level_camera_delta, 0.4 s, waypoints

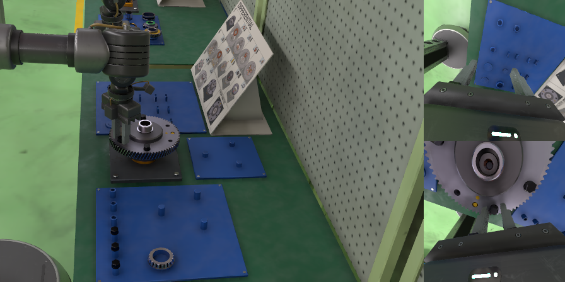R -174 883 1327, 0 100 0, 74 0 -68, 27. L -252 826 1701, 0 100 0, 98 0 21, 75. Base. Camera 987, 5 55 83, 100 -9 0

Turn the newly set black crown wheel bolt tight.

R500499500500412500501 L500500500 B500500500
